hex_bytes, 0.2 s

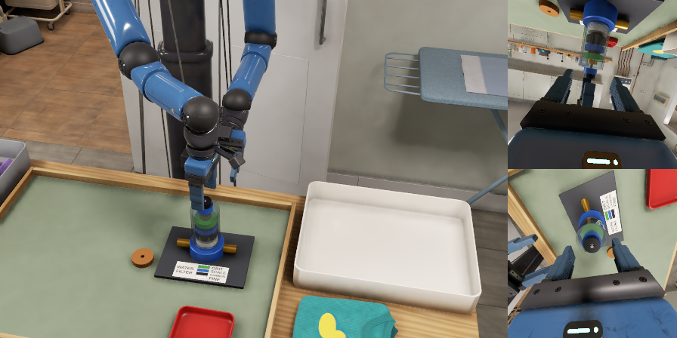R -103 919 1022, -1 100 0, -30 0 -96, 70. L -78 948 1132, -20 34 -92, 98 1 -21, 70. Base. Camera 1134, 1 64 77, 100 -1 0

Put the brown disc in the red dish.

7A68207427DD7515D3425800800800800800800414800800800
